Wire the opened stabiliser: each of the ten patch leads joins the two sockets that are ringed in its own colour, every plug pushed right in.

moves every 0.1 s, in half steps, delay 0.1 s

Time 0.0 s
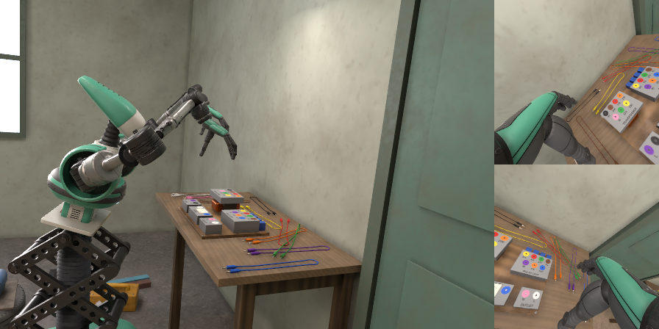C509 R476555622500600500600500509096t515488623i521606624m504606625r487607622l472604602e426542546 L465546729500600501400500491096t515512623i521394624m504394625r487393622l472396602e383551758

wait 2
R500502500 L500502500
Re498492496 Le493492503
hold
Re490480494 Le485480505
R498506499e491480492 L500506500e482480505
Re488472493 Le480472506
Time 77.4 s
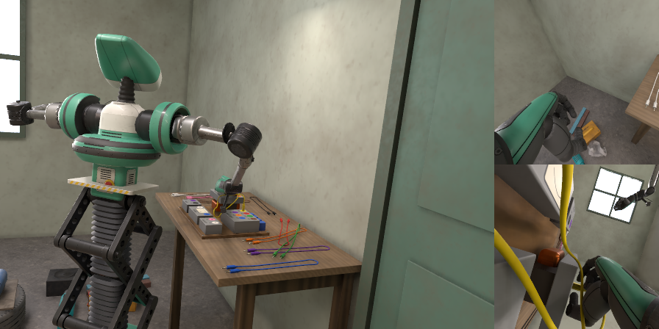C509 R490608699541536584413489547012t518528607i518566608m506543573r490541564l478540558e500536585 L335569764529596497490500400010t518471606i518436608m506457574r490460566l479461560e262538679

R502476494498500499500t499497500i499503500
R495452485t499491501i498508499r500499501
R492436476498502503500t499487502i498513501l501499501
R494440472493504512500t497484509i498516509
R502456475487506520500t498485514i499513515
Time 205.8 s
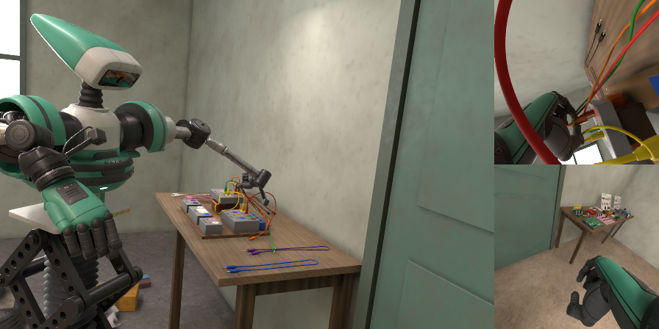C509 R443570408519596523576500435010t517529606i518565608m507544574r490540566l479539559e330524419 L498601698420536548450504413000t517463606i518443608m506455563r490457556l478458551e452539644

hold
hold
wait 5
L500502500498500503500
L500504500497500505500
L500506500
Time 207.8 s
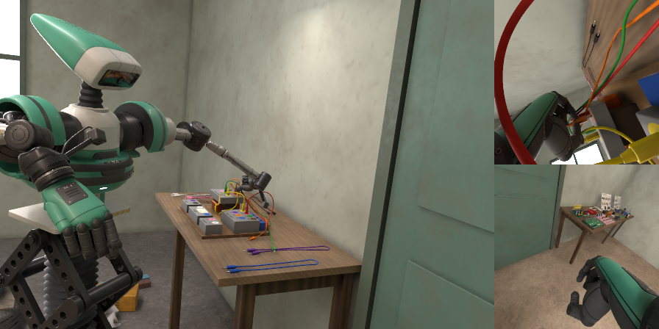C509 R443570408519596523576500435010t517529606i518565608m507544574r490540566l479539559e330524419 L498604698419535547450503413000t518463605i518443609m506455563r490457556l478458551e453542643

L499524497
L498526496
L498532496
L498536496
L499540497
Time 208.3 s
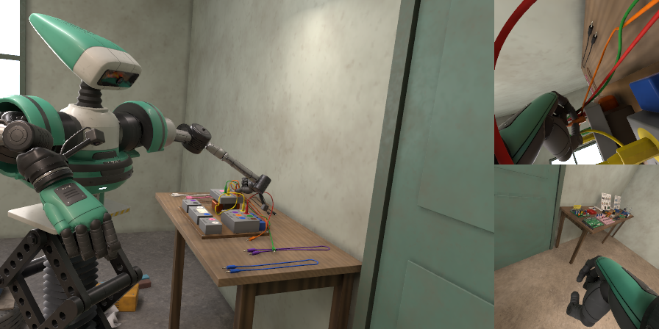C509 R443570407519595523576500435010t517529606i518565608m507544574r490540566l479539559e330524419 L498607697420535548450504413000t515462605i518442609m506455563r490457556l478458551e453545642

L498538496
hold
L498532499
L498520499t507479486
L499512502
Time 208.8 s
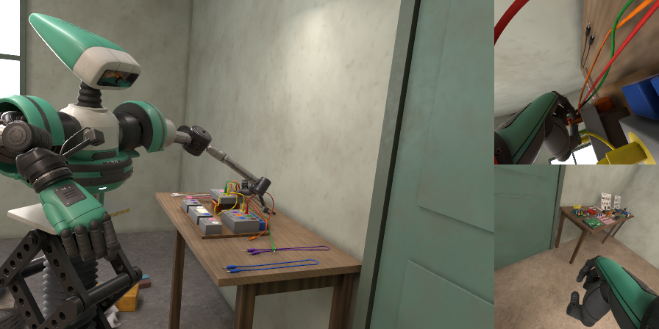C509 R443570407519595523576500435010t517529606i518565608m507544574r490540566l479539559e330524419 L498608697420535548451505413000t513461604i518441609m506455563r490457556l478458551e454547642

L499510502
hold
hold
L501502503500500500500
hold
hold
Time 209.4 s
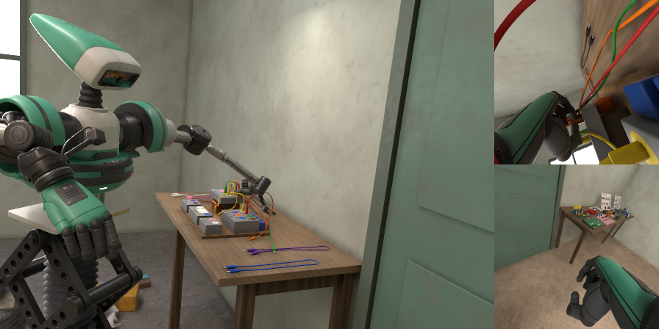C509 R443570408519596523576500435010t517529606i518565608m507544574r490540566l479539559e330524419 L498608697420536548450504413000t515462604i518442609m506455563r490457556l478458551e454546642

hold
L502500501500500500500
hold
hold
hold
L500500500
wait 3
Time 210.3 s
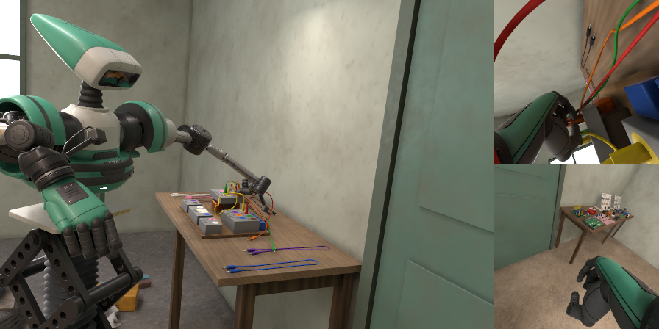C509 R443570408519596523576500435010t517529606i518565608m507544574r490540566l479539559e330524419 L498608698420536548450504413000t515462605i518442609m506455563r490457556l478458551e454545642

hold
Lt506479486i506524482
Lt504489493i503514490m500501504r500502504l500500501
Lt503503500i500500497m500500507r500504505l501502506
Lt502509502i499493498m500501510r500502509l501502507
Lt502510503i498492499r500501506
Lt501509502i499493500m500501504r500500504l500501503
Lt501504500i499496500r500500502
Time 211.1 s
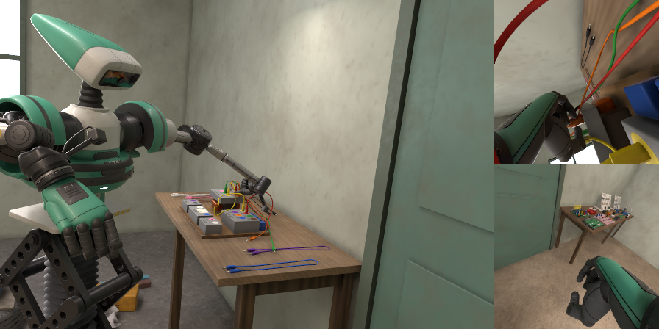C509 R443570408519596523576500435010t517529606i518565608m507544574r490540566l479539559e330524419 L498608697420536548450504413010t517471607i518436607m506457573r490460565l479460558e454545642

Lt500500499m500500501
L503498499499500502500
L510496492498502503500t500498500i500499501
L519486481497504501500t499506501i499492501
L528468468500510493500t498512502i498485500
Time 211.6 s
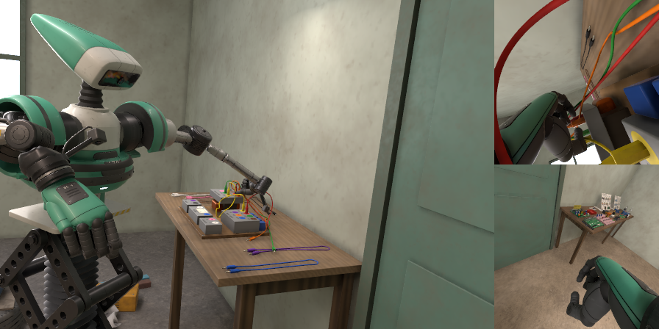C509 R443570408519596523576500435010t517529606i518565608m507544574r490540566l479539559e330524419 L500607696420535548450503414012t518472606i517433608m506457574r490460566l479461559e454546642

L528452456503520483500t497515506i498485506
L520450446504534474500t498516512i499486515
L511454438500544469500t500513514i500494514
L507456433495550466500t500508509i500497507
L505458432491552469500i500499502
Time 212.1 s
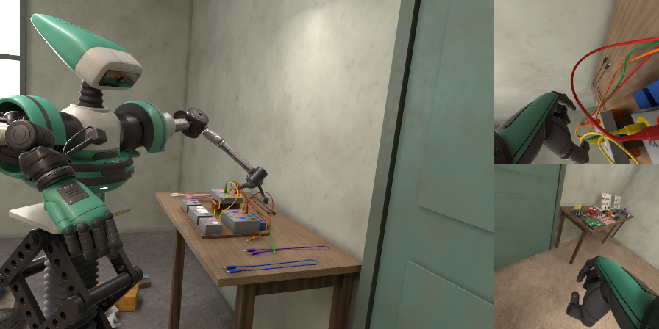C509 R443570408519596522576500435010t517529606i518565608m507544574r490540566l479539559e330524419 L507596684444548567430516431045t515494621i515412623m506457574r490460566l479461559e449529645

L505460432488554471500t500501501
L507466433484556473500
L507472433480556476500
L507478436475556480500
L509484437472558485500
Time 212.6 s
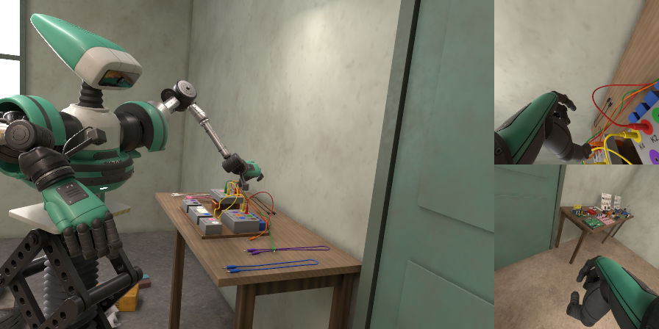C509 R443570408519596523576500435010t517529606i518565608m507544574r490540566l479539559e330524419 L511588667495565575410529468047t515496623i515411624m506457574r490460566l479461559e436504644

L511490438469558490500
L510496440467558493500
L511502441466556497500
L513510442464556501500
L515516443462554507500
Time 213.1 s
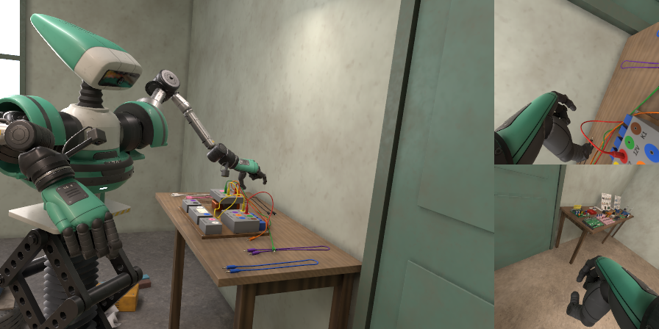C509 R443570408519596523576500435010t517529606i518565608m507544574r490540566l479539559e330524419 L515588650532582547406533507047t515496623i515411624m506457574r490460566l479461559e419496642

L515522443461554513500
L516526444462552519500
L519530444463548524500
L522536443468542532500
L525542445472536537500
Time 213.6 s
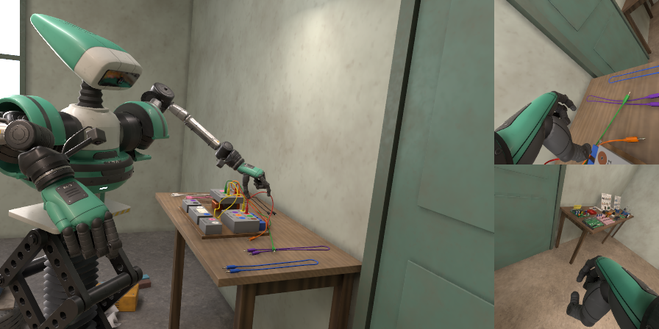C509 R443570408519596523576500435010t517529606i518565608m507544574r490540566l479539559e330524419 L519595633529596502411526538047t515496623i515411624m506457574r490460566l479461559e413508649

L520552453480528535500
L514564466487520525500
L507574481492510516500
L503584492
L501584498
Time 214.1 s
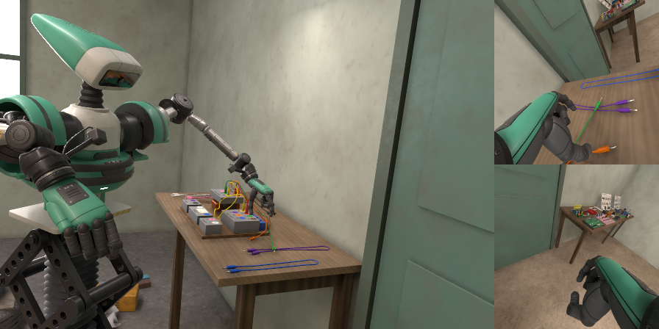C509 R443570408519596523576500435010t517529606i518565608m507544574r490540566l479539559e330524419 L522611623505599485415512552047t515496623i515411624m506457574r490460566l479461559e432517649

L500578500
L500562500
L500542500
L500522500
L499510502
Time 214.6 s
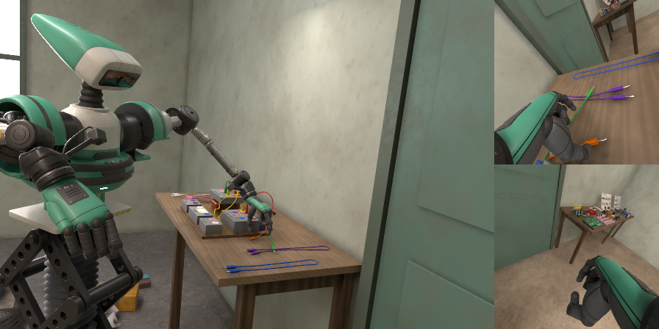C509 R443570408519596523576500435010t517529606i518565608m507544574r490540566l479539559e330524419 L522628623505599485415512552047t515496623i515411624m506457574r490460566l479461559e439528650

hold
hold
L500498500500502500500
hold
hold
L498508499
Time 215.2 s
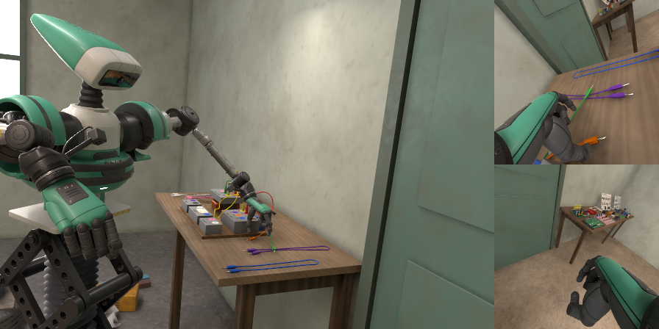C509 R443570408519596523576500435010t517529606i518565608m507544574r490540566l479539559e330524419 L522628623505599485416512553047t515496623i515411624m506457574r490460566l479461559e439528650

L498518499
L498522499
L500520500
L500514500
L501506498
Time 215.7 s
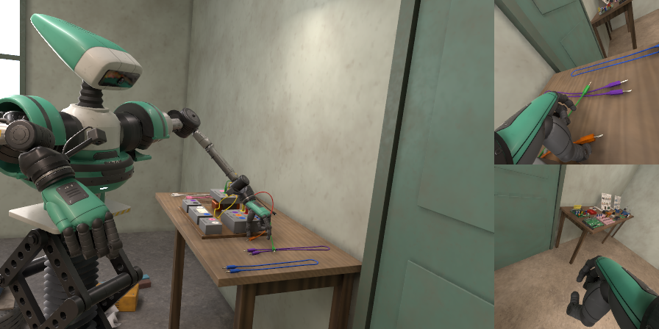C509 R443570408519596523576500435010t517529606i518565608m507544574r490540566l479539559e330524419 L522632623505599485416512553047t515496623i515411624m506457574r490460566l479461559e440531649

L508502491
L515500484
L520500480
L521500478
L521500478
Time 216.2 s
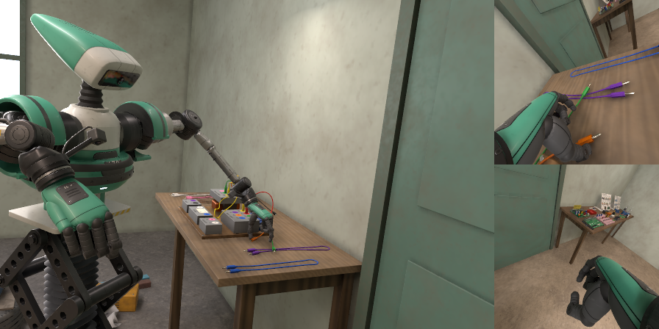C509 R443570408519596523576500435010t517529606i518565608m507544574r490540566l479539559e330524419 L525633620505599485416512553047t515496623i515411624m506457574r490460566l479461559e443532648

L518498478
L510496488
L504496498499500502500t500498498i500503496
L497498505492502509500t500494492i500509487
L494502510485504516500t501488484i501512485
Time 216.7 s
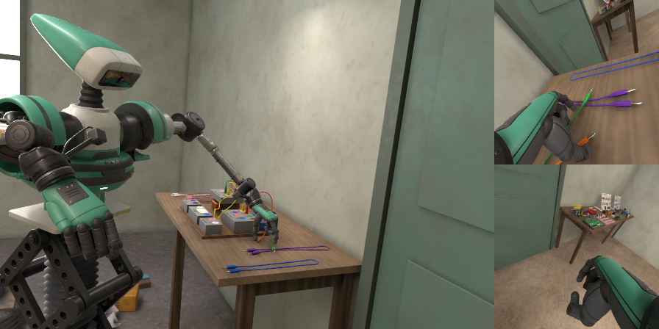C509 R443570408519596523576500435010t517529606i518565608m507544574r490540566l479539559e330524419 L528633617504599485416512553046t515495623i515412623m506457574r490460566l479461559e445533647

L491504514482504522500t501489486i502510489
L491504514482506522500t501490492i502510496
L491504514482506522500t500491497i501509499
L491504514481506523500t501489499i500505500
L490506512482506524500i500505500
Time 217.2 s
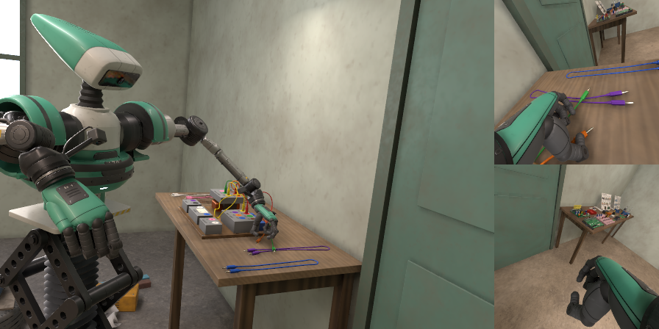C509 R443570408519596523576500435010t517529606i518565608m507544574r490540566l479539559e330524419 L526634619487595470417506555021t517479607i517430608m506457574r490460566l479461559e449538645

L490506512483506523500t500503500i501503499m500500499
L495504508490504512500t500496497i502512495m500500497r500500498l500499498
Lt500501500i500502500m500499500r500499500l500500501
Lt500498500m500500501r500500501
L498498499500500500500t500499500i500500501r500500501l501500501
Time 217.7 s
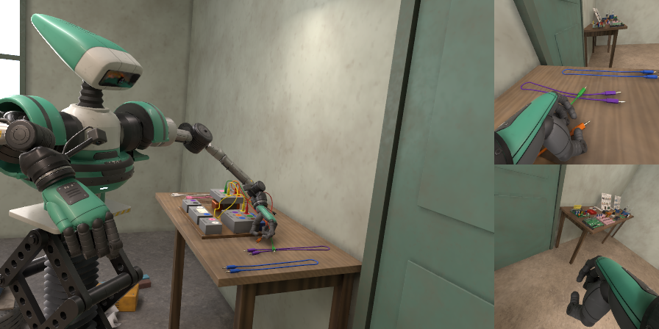C509 R443570408519596523576500435010t517529606i518565608m507544574r490540566l479539559e330524419 L523634621472588460418500558009t517472605i518440605m506457572r490460565l478461558e454544642

Lt500498501i499498501
Li500498500
hold
hold
L500502504508494495500
